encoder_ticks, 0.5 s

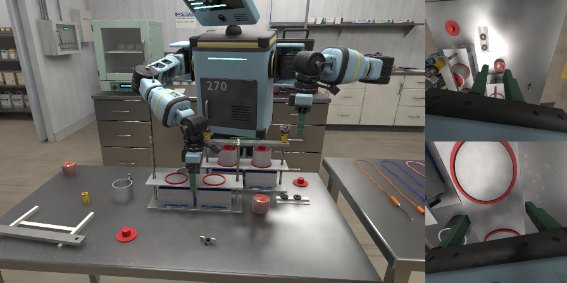R joints 93 6 -112 76 90 -67 -35, 457 -1 100, -1 0 -100, 96 29 -1, 106. L joints 100 70 -83 120 94 -96 -40, 371 339 306, 0 -1 -100, 100 0 0, 29. Torso joints 512. Base. Camera 1275 376 587, -88 -33 -35, -35 94 0
3106,2116,778,2917,3068,1281,1647,106,3180,2844,1099,3408,3117,957,1591,29,512,0,0,2048

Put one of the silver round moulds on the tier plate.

3145,2145,801,2973,3081,1248,1665,95,3181,2844,1099,3409,3117,957,1591,29,512,0,0,2048
